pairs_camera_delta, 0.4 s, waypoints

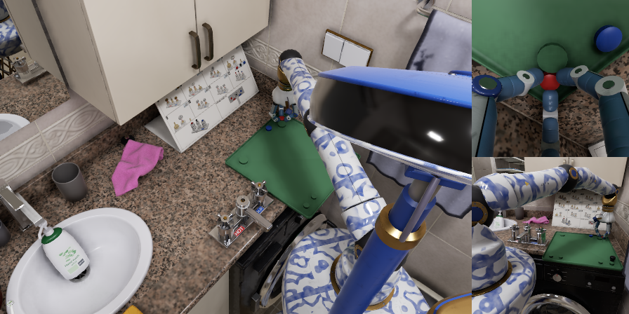R 167 -146 1486, -2 62 78, -89 -37 28, 17, tips 0 -17 145, 14 8 145, -14 8 146. Base. Camera 1071, 1 -64 -77

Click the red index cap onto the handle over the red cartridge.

position x=+0 y=-3 z=-4 grip=-15 thumb thumb_x=+0 thumb_y=+8 thumb_z=-3 index index_x=-10 index_y=-5 index_z=-5 middle middle_x=+10 middle_y=-6 middle_z=-5
